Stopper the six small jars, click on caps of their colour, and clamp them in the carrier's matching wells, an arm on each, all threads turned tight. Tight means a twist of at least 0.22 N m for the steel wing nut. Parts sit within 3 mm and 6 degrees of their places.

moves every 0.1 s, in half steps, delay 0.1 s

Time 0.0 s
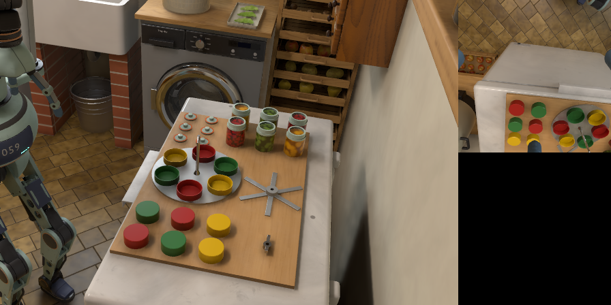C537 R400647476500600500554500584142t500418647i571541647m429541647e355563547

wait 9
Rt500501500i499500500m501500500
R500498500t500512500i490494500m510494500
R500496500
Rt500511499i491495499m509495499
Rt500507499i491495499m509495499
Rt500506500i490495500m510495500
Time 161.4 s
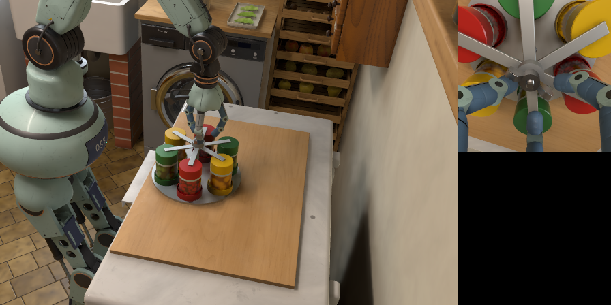C537 R498686522500600500520500598045t500471647i527515647m473515647e439563543

R497500495t500505499
Ri496498499
hold
Rt500502500
R500500500500504500500t500498501i502501502m498501502
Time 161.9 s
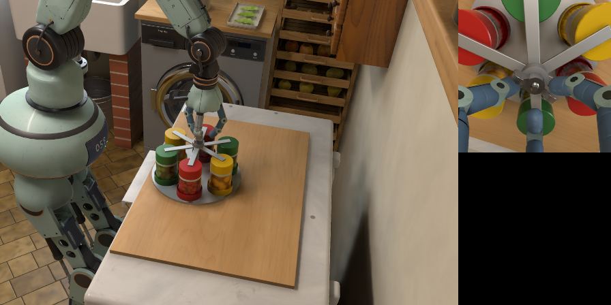C537 R497686521500600500520500598034t500475646i522512645m479512645e439563542

R501500498500520500500
R503500495500540500500t500497501m498501501
R500500492500564500500
R500500490500582500500
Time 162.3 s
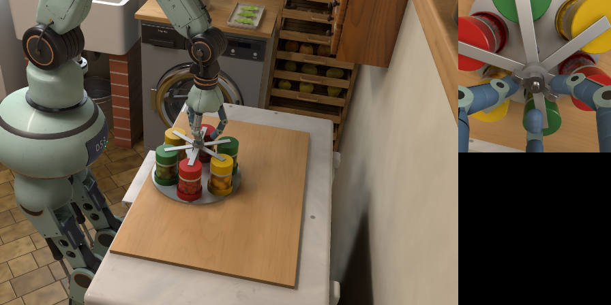C537 R498686520500600500535500594038t500474646i524513647m477514647e439563542

R497500488500592500500
R496500491500596500500
R494500491500596500500
R492500492500596500500
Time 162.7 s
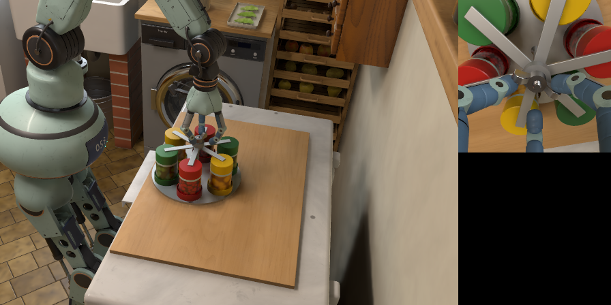C537 R497686518500600500586500551039t500473647i524513647m476514646e439563541

R492500494502596500500
R491500496502596500500
R491500496500596502500i498501499
R489500498500598502500
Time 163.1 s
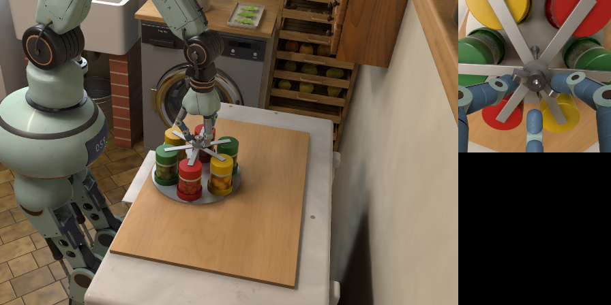C537 R496686517500600500598500482040t500472647i525513647m476514646e438563541

R490500500500598500500
R490500502500598500500i497501499
R491500504500596500500t500501500
R491500506500596500500
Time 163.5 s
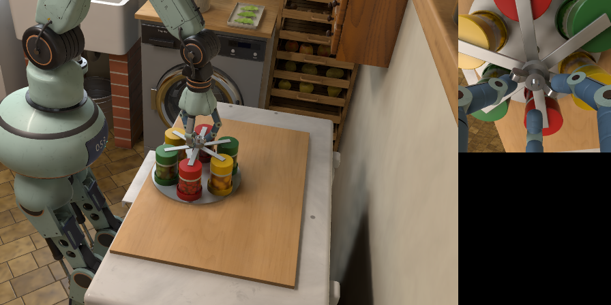C537 R493686517500600500552500415040t500472647i525513646m476514646e436562541

R494500508500596500500
R496500507500596500500i497501500
R496500509500598500500
R498500509500596500500
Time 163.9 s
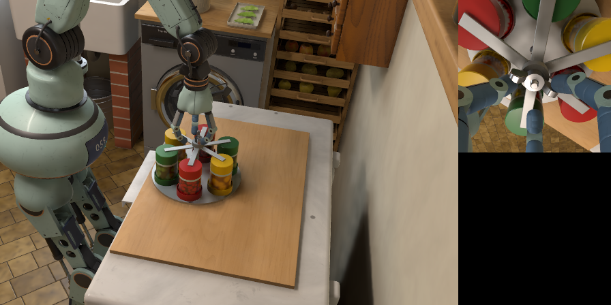C537 R492686518500600500491500400040t500472647i525513646m476514646e436561542

R502500508500596500500t500501499i495501499
R504500507502594500500
R501500496500474500500t500502499i494502499
Ri492503499
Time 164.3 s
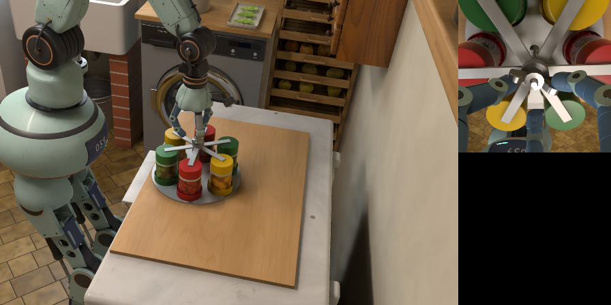C537 R491686521500600500429500430041t500472647i527512647m476514646e435561543

Rt500501500i496501499
Ri501499500
Rt500499500i503499500
R500500502500506500500
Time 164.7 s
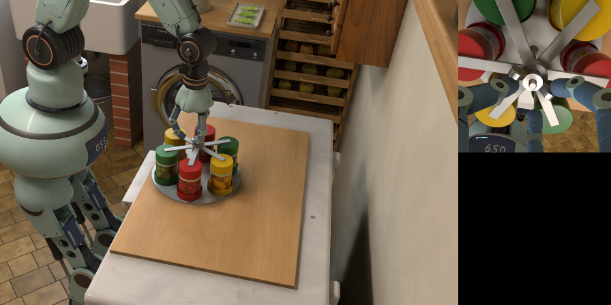C537 R491686520500600500451500413037t500474646i521515646m476514646e435561543

R500500502500518500500t500499500
R500500502502528500500
R501500504502534500500
R501500504500530500500
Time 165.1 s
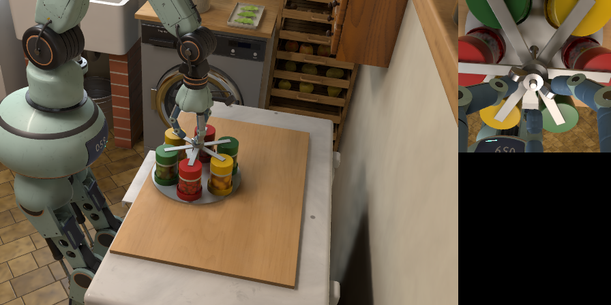C537 R491686520500600500440500420039t500473646i523514646m476514646e435561543

R500500502500518500500i499500500
R502500500500506500500i499501500
Rt500502500i494499499m504498499
hold
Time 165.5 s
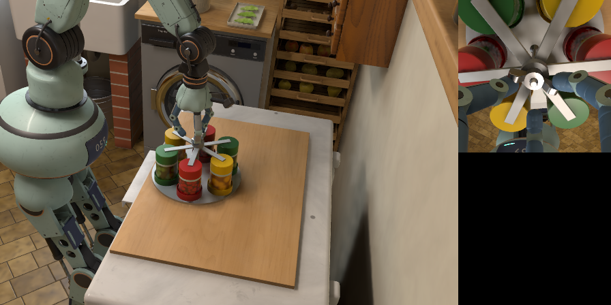C537 R491686521500600500430500429040t500473646i527513647m476514646e435561543

R502500500500502500500
R502500500500508500500
R502500500500514500500i496499499m499500500
R502500500500518500500t500500499i496500499
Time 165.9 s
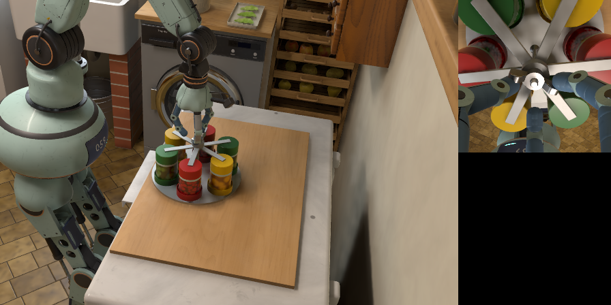C537 R491686521500600500428500430037t500474646i527513647m480512646e435561543

R504500499500516500500t500499500
Ri494501499m499501500
Rt500501500i492500499m501500500
R505500495500504498500i491499498
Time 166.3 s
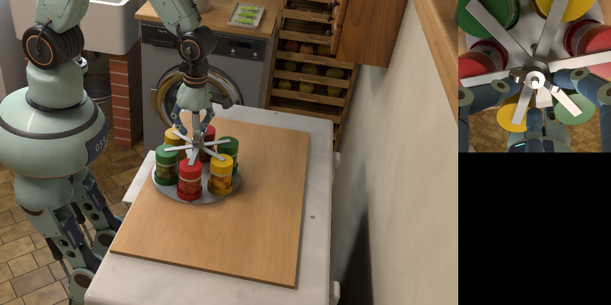C537 R491686522499600500422500437039t500475646i530513647m479512646e435561543

Rm502499499
hold
R503500493502498500500t500499500i492500499m500499500
R503500493500484500500m499500501
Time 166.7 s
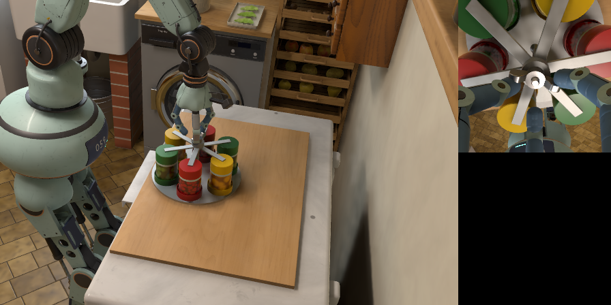C537 R491686522500600500423500437038t500475646i530513647m480511645e435561543

R502498491500472500500
R503492493500466498500t500501500
R501482494500468498500i495499499m501500500
R497470497500476500500
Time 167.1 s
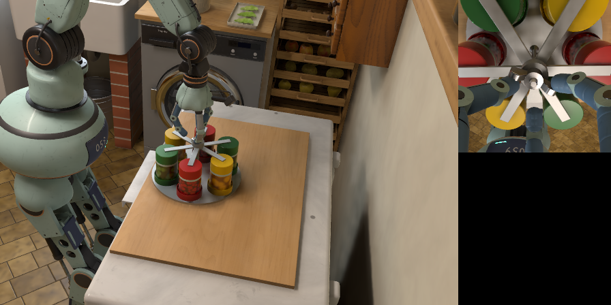C537 R491685520500600500438500421035t500474646i524513646m479512646e435560543

R491458496500480500500t500499500i499500500m499501500
R476440487500476500500t500491501i507504501m491505501
R462428478500470502500t500479501i518511501m480511501
R448428473500468502500t500475500i522513500m477514500
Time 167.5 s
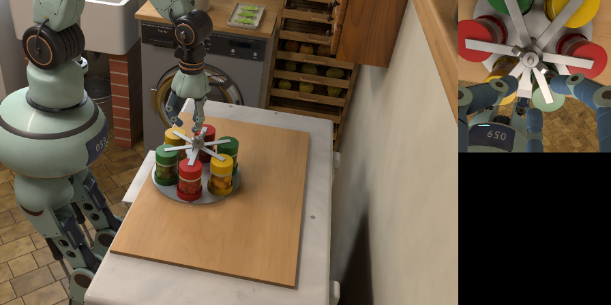C537 R488674518501600500454500411042t500470647i525514647m476514647e427557545

R441436467500468500500t500481500m482511500
R434444464500466500500i510506499
R431450461500466502500
R429454459499468502500
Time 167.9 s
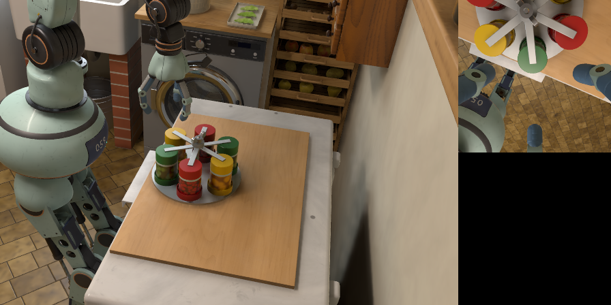C537 R475660511501600500478501403088t500448647i545526646m455526647e413553550

R431460461499472502500
R446472470499480502500
R464484480500488502500
R483492490
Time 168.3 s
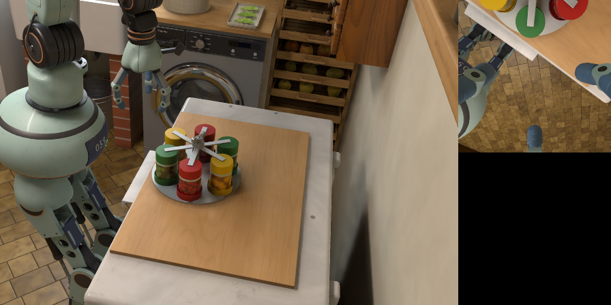C537 R461652503501600500496500400089t500448647i546526646m455527647e404551555

hold
hold
hold
hold
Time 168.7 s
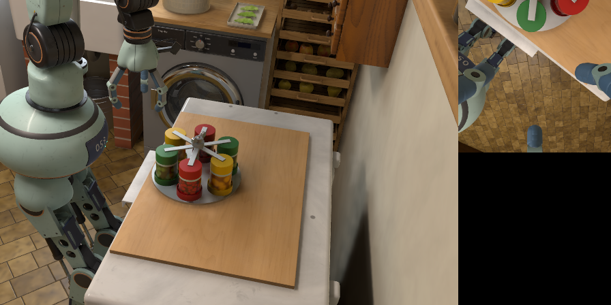C537 R460652503500600501497501400089t500448647i546526646m455527647e403551556

hold
hold
hold
hold
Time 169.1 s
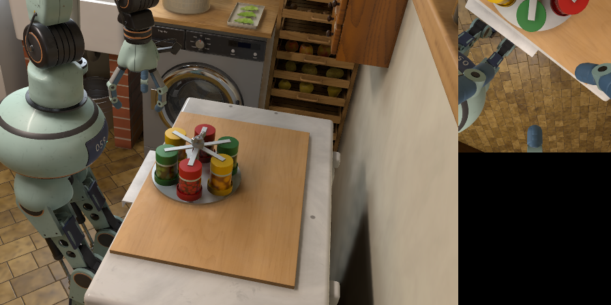C537 R460652503500600501497501400089t500448647i546526646m455527647e403551556

hold
hold
hold
hold
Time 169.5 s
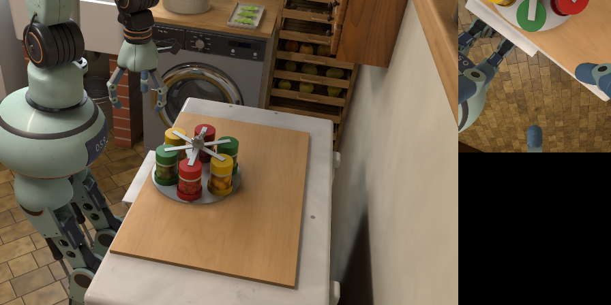C537 R460652503500600501497501400089t500448647i546526646m455527647e403551556

done
